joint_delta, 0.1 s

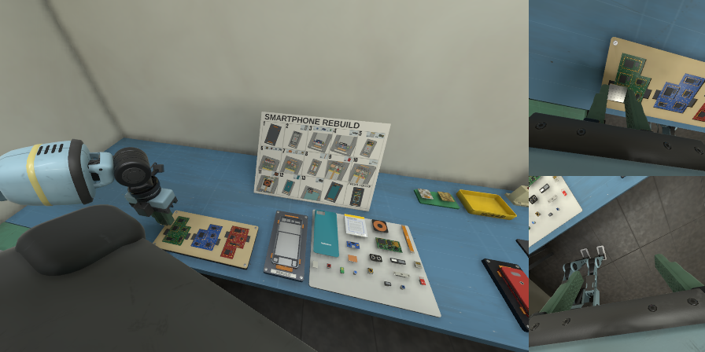R joints 21 117 14 124 120 -86 36, 335 -384 1141, 0 0 -100, 0 -100 0, 110. L joints 109 97 -109 125 78 -74 47, 305 464 888, 0 0 -100, 29 -96 0, 25. Torso joints 458. Base. Head 29 43. Camera 154 40 1380, 64 35 -68, 48 -88 0

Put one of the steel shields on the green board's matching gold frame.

R499501501499500501500500 L492489494494494513507497 B500500500
